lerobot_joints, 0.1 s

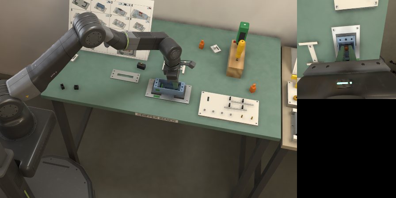R joints 53 66 47 -7 60 39, 422 -632 66, 0 -18 -98, -100 -1 0, 13. Torso joints 509. Base. Camera -688 -703 1432, 59 11 -80, 20 -98 2
{"j1.pos": 53.2, "j2.pos": 65.5, "j3.pos": 46.6, "j4.pos": -6.8, "j5.pos": 59.6, "j6.pos": 39.4, "grip.pos": 12, "t1.pos": 509.0, "forward.pos": 0.0, "left.pos": 0.0, "turn_left.pos": 0.0}

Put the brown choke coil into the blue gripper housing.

{"j1.pos": 53.2, "j2.pos": 66.6, "j3.pos": 47.1, "j4.pos": -7.0, "j5.pos": 58.0, "j6.pos": 39.6, "grip.pos": 0, "t1.pos": 509.1, "forward.pos": 0.0, "left.pos": -0.2, "turn_left.pos": 0.0}
